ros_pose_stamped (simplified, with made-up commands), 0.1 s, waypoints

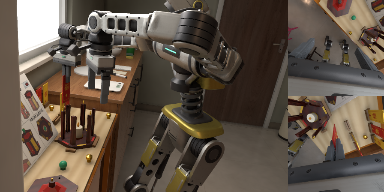R 416 -323 975, 0 0 -100, 69 -73 0, 2. L 416 89 1073, 0 0 -100, 0 -100 0, 110. Base. Camera 681 840 1373, -47 -81 -35, -88 45 12
right_pose: {position: {x: 0.4158, y: -0.3225, z: 0.9751}, orientation: {x: 0.929, y: 0.370, z: 0.001, w: 0.000}}
right_gripper: {position: 0.0020}
left_pose: {position: {x: 0.4158, y: 0.0886, z: 1.0725}, orientation: {x: 1.000, y: 0.000, z: 0.000, w: 0.000}}
left_gripper: {position: 0.1100}
base: {forward: 0.0000, left: 0.0000, turn_left: 0.000}

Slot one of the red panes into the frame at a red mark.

right_pose: {position: {x: 0.4083, y: -0.3049, z: 0.9945}, orientation: {x: 0.964, y: 0.267, z: -0.001, w: -0.002}}
right_gripper: {position: 0.0001}
left_pose: {position: {x: 0.4167, y: 0.0882, z: 1.0727}, orientation: {x: 1.000, y: 0.000, z: 0.000, w: 0.000}}
